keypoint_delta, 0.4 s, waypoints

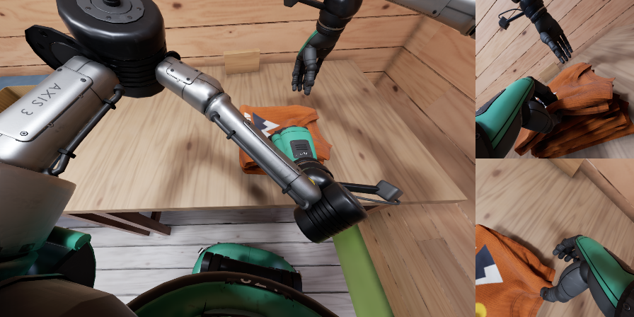R 174 280 421, -4 89 -46, -4 46 89, 68, tips 15 6 124, 21 88 125, 4 88 125, -12 89 122, -28 91 109. L 116 328 238, -1 87 49, 2 49 -87, 6, tips 16 -39 122, 20 -61 125, 4 -60 125, -13 -56 122, -28 -57 109. Base. Head 11 46. Camera 1219, -3 84 54, 100 4 0

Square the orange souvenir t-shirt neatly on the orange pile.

R494509502499495498499497487t500503500i500498500m500498500r500496500l500495500 L500500500500497505500503494t500489496i500510497m500504499r500501500l500500500 B500500500
